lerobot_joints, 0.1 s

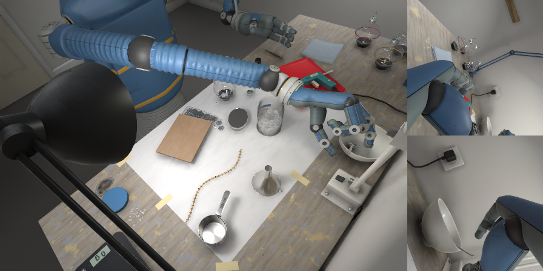R joints 97 -14 47 36 -148 -40 75, 1072 78 104, 72 -33 -61, 69 46 56, 44, tips 27 27 197, 26 123 198, 10 70 119, -19 65 106. L joints 142 54 -18 144 -46 85 75, 565 404 147, 79 -59 17, -62 -74 28, 154, tips 26 17 196, 37 -167 198, 7 -168 200, -22 -169 194. Torso joints 52. Camera 1121 -463 749, -51 35 -79, 70 70 -14
{"right_j1.pos": 96.9, "right_j2.pos": -13.9, "right_j3.pos": 47.2, "right_j4.pos": 35.8, "right_j5.pos": -147.7, "right_j6.pos": -39.7, "right_j7.pos": 74.7, "right_grip.pos": 29, "right_thumb_x.pos": 27.0, "right_thumb_y.pos": 26.8, "right_thumb_z.pos": 196.7, "right_index_x.pos": 26.3, "right_index_y.pos": 122.9, "right_index_z.pos": 198.1, "right_middle_x.pos": 10.5, "right_middle_y.pos": 70.3, "right_middle_z.pos": 119.3, "right_ring_x.pos": -18.6, "right_ring_y.pos": 64.7, "right_ring_z.pos": 106.1, "left_j1.pos": 142.0, "left_j2.pos": 53.8, "left_j3.pos": -17.6, "left_j4.pos": 144.1, "left_j5.pos": -46.3, "left_j6.pos": 84.8, "left_j7.pos": 75.5, "left_grip.pos": 100, "left_thumb_x.pos": 26.5, "left_thumb_y.pos": 17.3, "left_thumb_z.pos": 196.4, "left_index_x.pos": 37.1, "left_index_y.pos": -167.0, "left_index_z.pos": 198.5, "left_middle_x.pos": 7.0, "left_middle_y.pos": -167.7, "left_middle_z.pos": 199.6, "left_ring_x.pos": -22.1, "left_ring_y.pos": -168.6, "left_ring_z.pos": 193.7, "t1.pos": 51.6}

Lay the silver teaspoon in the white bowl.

{"right_j1.pos": 101.4, "right_j2.pos": -12.0, "right_j3.pos": 49.1, "right_j4.pos": 42.2, "right_j5.pos": -145.8, "right_j6.pos": -42.6, "right_j7.pos": 73.3, "right_grip.pos": 29, "right_thumb_x.pos": 27.0, "right_thumb_y.pos": 26.9, "right_thumb_z.pos": 196.7, "right_index_x.pos": 26.1, "right_index_y.pos": 122.6, "right_index_z.pos": 198.1, "right_middle_x.pos": 10.5, "right_middle_y.pos": 70.5, "right_middle_z.pos": 119.6, "right_ring_x.pos": -18.6, "right_ring_y.pos": 64.8, "right_ring_z.pos": 105.5, "left_j1.pos": 141.9, "left_j2.pos": 53.8, "left_j3.pos": -17.5, "left_j4.pos": 144.1, "left_j5.pos": -46.3, "left_j6.pos": 84.8, "left_j7.pos": 75.4, "left_grip.pos": 100, "left_thumb_x.pos": 26.4, "left_thumb_y.pos": 17.3, "left_thumb_z.pos": 196.4, "left_index_x.pos": 37.1, "left_index_y.pos": -167.0, "left_index_z.pos": 198.5, "left_middle_x.pos": 7.0, "left_middle_y.pos": -167.6, "left_middle_z.pos": 199.6, "left_ring_x.pos": -22.1, "left_ring_y.pos": -168.6, "left_ring_z.pos": 193.7, "t1.pos": 52.2}
